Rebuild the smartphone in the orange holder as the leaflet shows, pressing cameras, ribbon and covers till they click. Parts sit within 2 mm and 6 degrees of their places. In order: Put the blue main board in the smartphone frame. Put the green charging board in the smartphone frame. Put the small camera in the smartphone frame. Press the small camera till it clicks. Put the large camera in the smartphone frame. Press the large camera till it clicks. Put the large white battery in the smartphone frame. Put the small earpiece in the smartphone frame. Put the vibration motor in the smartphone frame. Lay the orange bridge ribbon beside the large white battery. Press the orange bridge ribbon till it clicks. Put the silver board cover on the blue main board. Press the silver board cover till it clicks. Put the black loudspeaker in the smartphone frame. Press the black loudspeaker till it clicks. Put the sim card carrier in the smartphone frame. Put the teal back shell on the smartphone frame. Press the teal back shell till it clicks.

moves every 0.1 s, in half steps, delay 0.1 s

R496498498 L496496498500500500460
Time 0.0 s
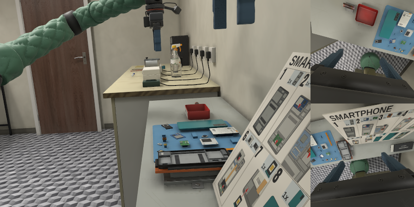C513 R529497356500600500504500400110e440463267 L502509514500600500504500400110e401472589

R498498486 L500506487500502500460
R500498464 L505522469500504500460
R500498451 L509542446500512500460
R498498450 L511554429500524500460e555500472
R497498465 L513564421500536500500e562502466
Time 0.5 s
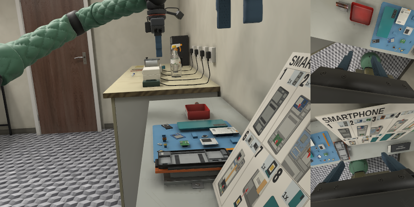C513 R529497348500600500504500400110e437466263 L504518504499600500494500400034e408472586

R498496486 L515568418501548498500e567506465
L515572418501558498500e574514461
R497496501 L514570420498564499500e574518459
L513572417498568499500e576522456
L513570417500568500500e578524452
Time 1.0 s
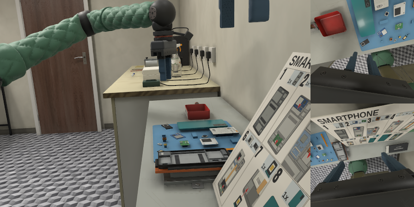C513 R529497346500600500504500400110e437466262 L508537482500600500444500417030e424475576

L515570418500566500500e577526449
R498498499 L516570420498558499500e574526448
L513570426498548499500
L511566434500536500500
L509558446500522500500
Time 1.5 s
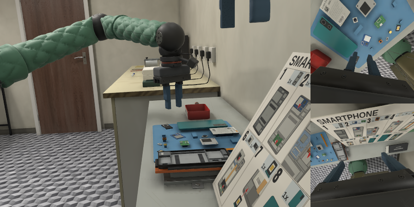C513 R529498346500600500504500400110e437466262 L513557461500600500411500454030e441481564

L506550458498512499500
L502540474e531520475
L499530488
L498516499
L497506501
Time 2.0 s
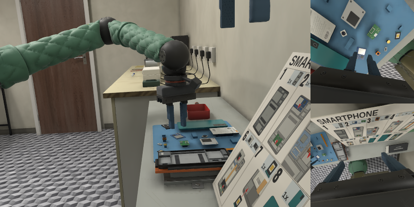C513 R529497346500600500504500400110e436466262 L514567455500600500409500459030e447485559

L499498502
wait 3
R496496503
R496494504 L496494503
hold
R496494503
hold
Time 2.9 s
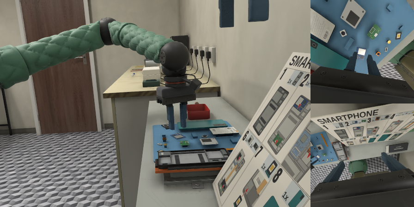C513 R529497346500600500504500400110e436466262 L514567455500600500409500459030e447485560

hold
L496498507501500498512
L496498512502500496500
L498498513502498496500
L497498510
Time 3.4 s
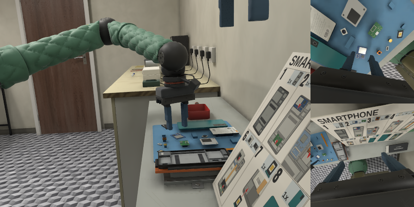C513 R529497346500600500504500400110e436466262 L514567457502600501409502459042e446485561

L496498507501500498500
hold
hold
hold
L501498494502500501488
L504496488501500503500
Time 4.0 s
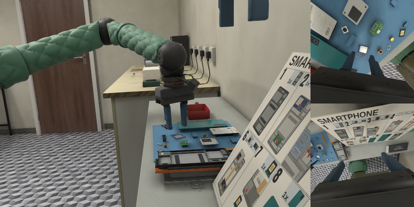C513 R529497346500600500504500400110e436466262 L513567457502600501409503459042e446485561

L502496487501500503500
L500496491
hold
L498496499
hold
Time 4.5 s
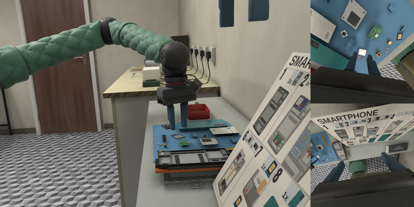C513 R529497346500600500504500400110e436466262 L514567455501600502409502459030e448485558

hold
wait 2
L496498512499500502512
L494500521497500501500
R496496503 L494500517497500501500e497506505
hold
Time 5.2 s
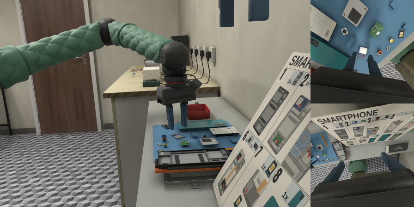C513 R529497346500600500504500400110e436466262 L514567457500600501409500459042e446485561

hold
hold
L499498502
hold
hold
hold
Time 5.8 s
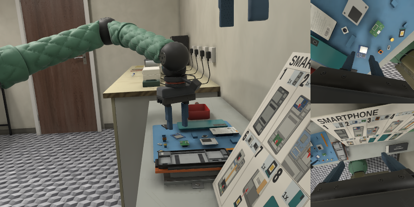C513 R529497346500600500504500400110e436466262 L514567457500600501409500459042e446485561

hold
L497514501
L497532501
L497534501
L498524504501500498500
L496512503
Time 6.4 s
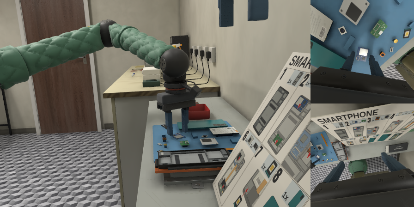C513 R529497346500600500504500400110e436466262 L514573457500600501409500459042e447488560

hold
hold
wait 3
L500500500
L500502500
hold
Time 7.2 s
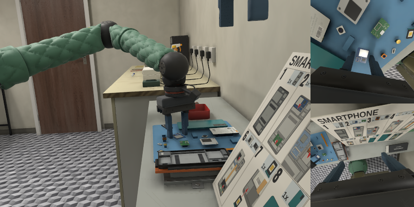C513 R529497346500600500504500400110e436466262 L514575457500600501409501459042e447488560

hold
L500502500
L500504500
hold
hold
L502504501501500498497
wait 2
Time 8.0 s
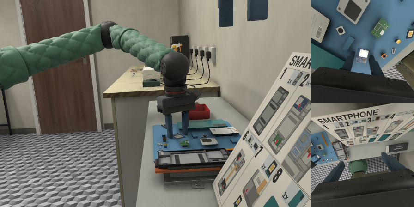C513 R529497346500600500504500400110e437466262 L514575457500600501409500459040e448489560

L500504500499498497497
hold
L502504501501500498497
L502504501501500498500
L499504502501498498497
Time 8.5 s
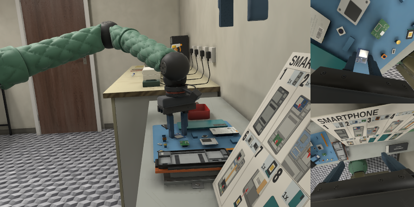C513 R529497346500600500504500400110e437466262 L514575457500600501409500459034e448489560

hold
L496504503501500498497
L497492501
L499470497500500500497e505488489
L504450484500498500497e511478479
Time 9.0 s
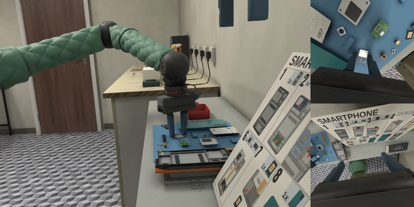C513 R529497346500600500504500400110e437466262 L514572457500600501409501459030e447487560

L508448462500496500497e523478463
L509458455500490500497
L506476471500490500497
L501494494500496500497
L498498504500500500497
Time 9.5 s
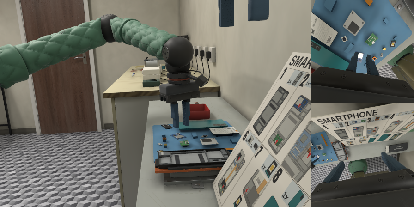C513 R529497346500600500504500400110e436466262 L516564449500600501412501453023e450482554

L496498503500500500497
L497498501500500500497
L497498501500500500497
L497498501500500500497
L497498501500500500497
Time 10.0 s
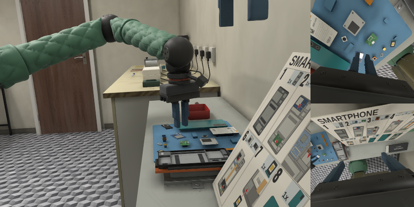C513 R529497346500600500504500400110e436466262 L516564449500600501411501453015e450482554

L499498502500500500497
L498496504500500500497
L496496503500500500497
L497498501500500500497
hold
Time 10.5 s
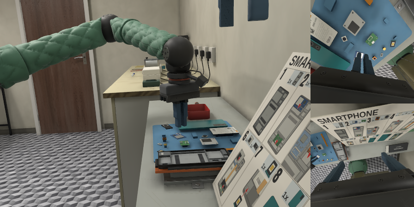C513 R529497346500600500504500400110e436466262 L516564449500600502411500454005e450482554

L499498502498500499525
L496500512498502499500
L492508525498504499500
L490512529498504499500
L492510525498504499500
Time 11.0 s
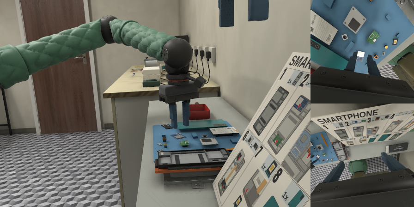C513 R529497346500600500504500400110e436466262 L515566453500600500410500455030e448484558

L495504515
hold
hold
hold
L499500502
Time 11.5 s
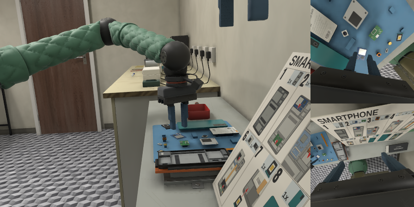C513 R529497346500600500504500400110e436466262 L515567455500600500410500456030e447485559

L499516502
L497532501e513516491
L497534501499500502500
L497526501
L497514501
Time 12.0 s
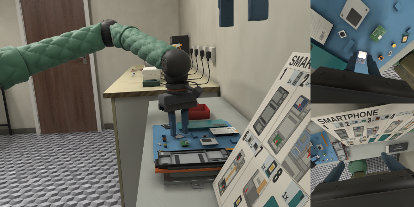C513 R529497346500600500504500400110e436466262 L515574455499600500410499456030e449488559

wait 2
L497498501500500500497
hold
L497498501500500500496
hold
L499498502500500500497
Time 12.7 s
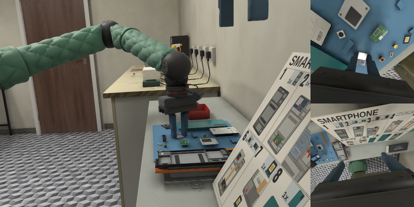C513 R529497346500600500504500400110e436466262 L515574455500600500410500456026e449488559

hold
L497498501500500500497
hold
L498486499
L499464497500500500496
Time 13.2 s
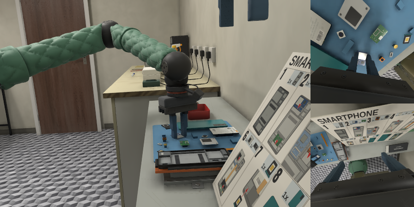C513 R529497346500600500504500400110e436466262 L515574455499600500410500456023e449488559

L504450484500500500508
L509446464500496500500e523480464
L512458454500486500500e527476455
L512472459500476500500
L510484462500462500500
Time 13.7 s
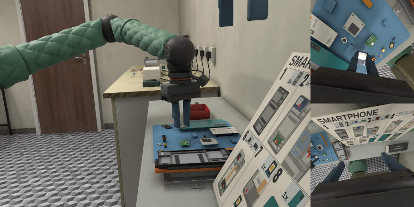C513 R529497346500600500504500400110e436466262 L517563446499600500415499448023e452482552

L510488462498450499500
L510490462499442497500e526488457
L509492464500436500500e525484455
L508492466500432500500e523486454
L508494466500430500500e522490457
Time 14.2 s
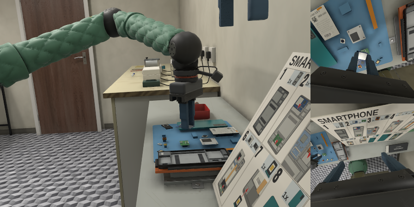C513 R529497346500600500504500400110e436466262 L520561436499600500455500411023e457476542

L508494471500430500500e521492459
L507496472500430500500e521492459
L507496472498430499500e519490458
L506496470498430499500e517488457
L506496471500430500500e518490455
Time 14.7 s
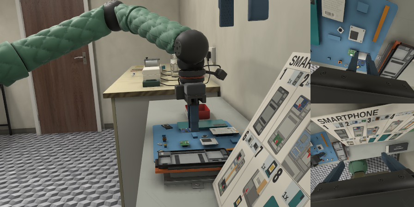C513 R529497346500600500504500400110e436466262 L523561427500600499519499402023e460471532

L507498472500430500500e518492455
L507496472500430500500e518492455
L508498471500428500500e518490451
L507496468500430500500e517488448
L507498468500432500500e517492448
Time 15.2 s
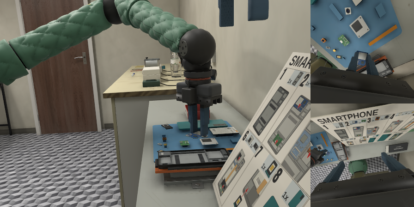C513 R529497346500600500504500400110e436466262 L526561419499600500576500435023e462465521

L510498467501432498500e516492446
L509498464501434498500e516494446
L510498462500440500500e518496442
L509498464498450499500e516498446
L510500462498462499500
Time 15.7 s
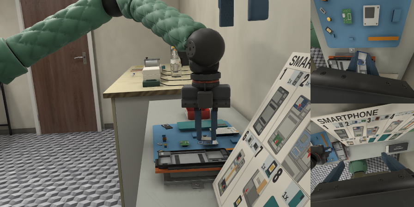C513 R529497346500600500504500400110e437466262 L529561409500600500599500486023e464460508

L509502460500474500500
L507504468500486500500
L505508476
L502506487
L500502496
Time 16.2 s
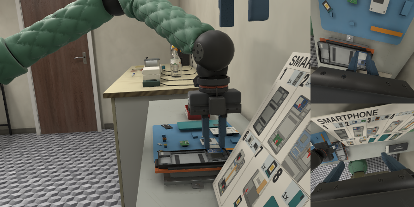C513 R529497346500600500504500400110e437466262 L531563400499600500600501499023e466461500

hold
R496496503 L498498504500498500500
hold
hold
L497502501
L496506503501500498500
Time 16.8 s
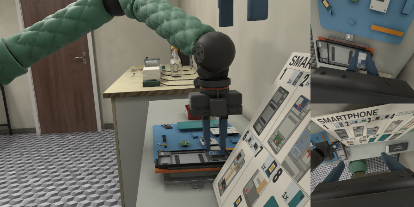C513 R529497346500600500504500400110e437466262 L531563400499600500600501500023e467461500

hold
hold
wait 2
L497498501500500500510
L497498501500500500507
hold
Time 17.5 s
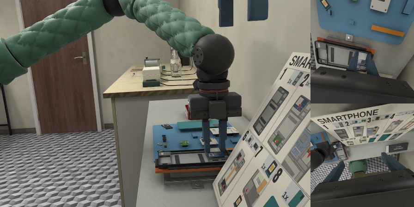C513 R529497346500600500504500400110e437466262 L531565400500600500600500500023e467461500

hold
hold
hold
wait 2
L494484512500504500514
L490474524500510500500
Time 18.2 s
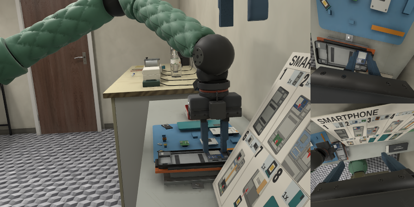C513 R529497346500600500504500400110e437466262 L531564401500600500600500499032e466461501

L486476533500520500500e496504525
L484488537500530500500e499512529
L485492539500542500500e500520536
L482494540500552500500e500526540
L484494541500560500500e501530543
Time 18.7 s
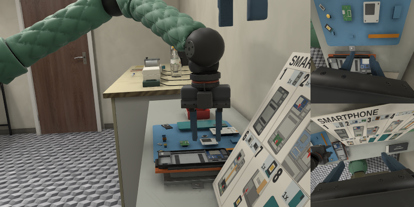C513 R529497346500600500504500400110e437466262 L527561411500600500594500467044e463461512

L482496540500564500500e502534544
L482498540500568500500e502534541
L482498540499570502500e500534540
L485496539500568500500e501534538
L483498538500566500500e499534538
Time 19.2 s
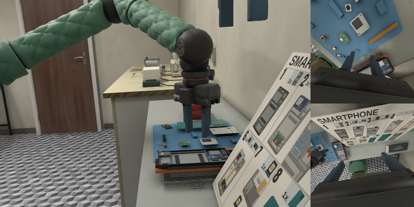C513 R529497346500600500504500400110e436466262 L523560421500600500557500418044e461466526

L482500540500564500500e497532537
L483502543500560500500e495530536
L484500541500550500500
L483502538500540500500
L484506537500528500500
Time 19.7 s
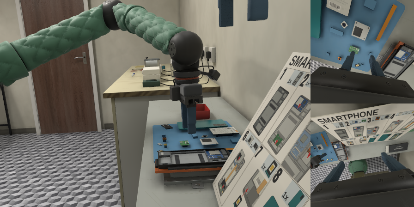C513 R529497346500600500504500400110e436466262 L519561432500600500510500400044e457472538

L485512535500518500500
L489518526
L494518512
L497512505
hold
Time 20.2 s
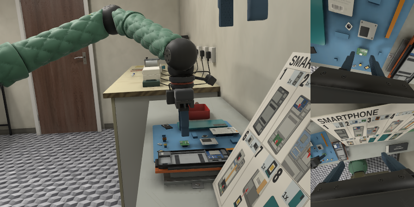C513 R529497346500600500504500400110e436466262 L517566437500600500502500400044e456475543

L497496501500500500500
hold
L497498501
L499514502e513510488
L496530503
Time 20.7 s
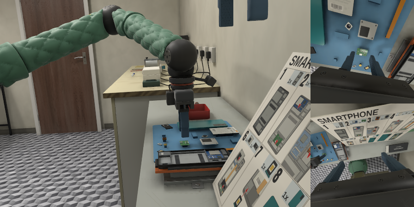C513 R529497346500600500504500400110e436466262 L517567437500600500502500400044e456475542

L496532503
L496526503502500501500
L497512501
L497502501
hold
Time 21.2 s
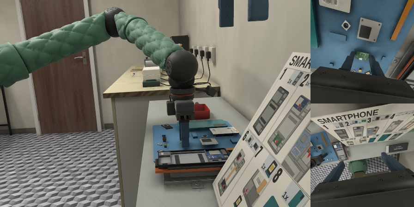C513 R529497346500600500504500400110e436466262 L517573437500600501502501400044e457477541

hold
L499498502500500500497
hold
hold
L496496503498500499497
L496496503498500499497
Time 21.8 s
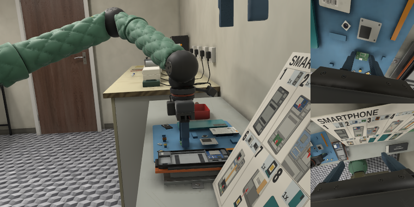C513 R529497346500600500504500400110e436466262 L517573437500600500501500400040e457478542

L497498501500500500497
L499498502500500500497
L499498502500500500497
hold
L497498501500500500497
L497486501
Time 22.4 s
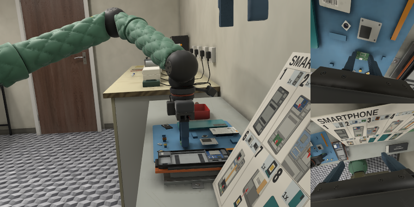C513 R529497346500600500504500400110e436466262 L517573437499600500501500400036e457478542

L496466498500500500497
L491450482e503482481
L481446454e510472462
L472452427
L467470414
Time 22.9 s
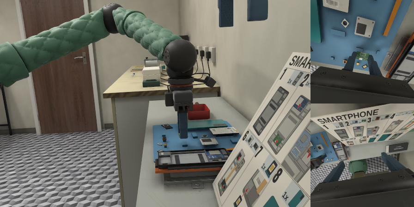C513 R529497346500600500504500400110e436466262 L514563430500600500501500400035e458471536

L466486411e534498432
L466494411498502499500e533496425
L467498414e532500429
L468500421498502499500e530506432
L474502435e526508444
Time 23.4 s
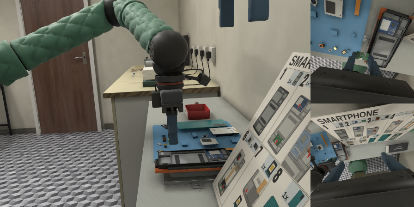C513 R529497346500600500504500400110e437466262 L506561406500600500501500400035e464468518

L478504446e524510449
L485508463e520514461
L488512478
L493510492
L496504498
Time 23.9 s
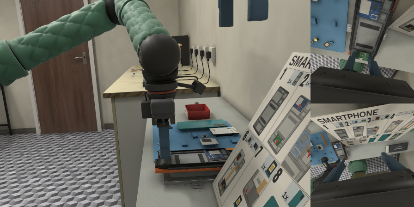C513 R529497346500600500504500400110e437466262 L502564395500600500500500400035e467468510

hold
hold
hold
L499500502
L498504504500502500500
hold
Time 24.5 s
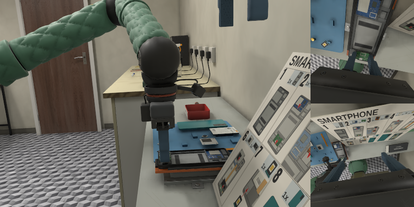C513 R529497346500600500504500400110e437466262 L502565395500600500499500400035e468469510

hold
hold
L497496501500500500507
hold
hold
L499498502
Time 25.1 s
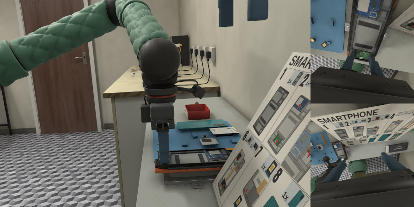C513 R529497346500600500504500400110e437466262 L502565395500600500499500400042e468469510

hold
hold
hold
L498484517500500500478
L497474537
L498474566498498499500e480500553
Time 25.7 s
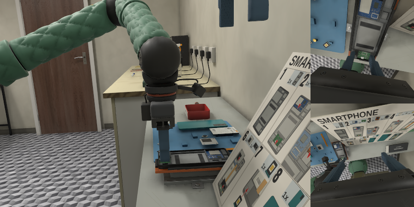C513 R529497346500600500504500400110e437466262 L502562398500600500499500400030e466468514

L499484591e473504571
L499490603500498500500e471510579
L501494604500498500500e469514579
L499498603500498500500e466518579
L500500601500498500500e465520574
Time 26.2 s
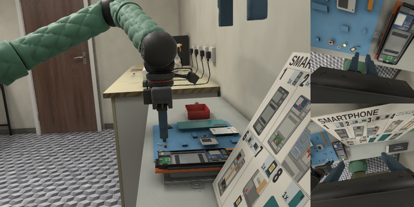C513 R529497346500600500504500400110e436466262 L502561424500600499501499400020e456468537

L500502594502498501500e467518566
L500504585502498501500e471520557
L500504567e479522546
L500508554e485520535
L500514536e495518518
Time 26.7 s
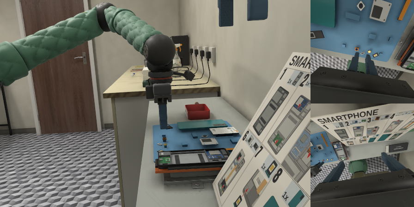C513 R529497346500600500504500400110e436466262 L503562445500600499502499400020e447472553

L497514519
L496508507
L499502502
hold
hold
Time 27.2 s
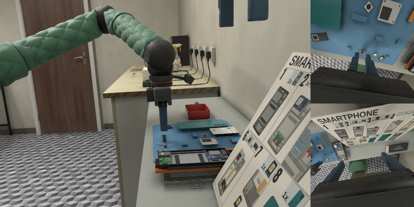C513 R529497346500600500504500400110e436466262 L503565447500600500502500400020e446473554

L497514501
L497532501
L497536501
L498526504
L498512504
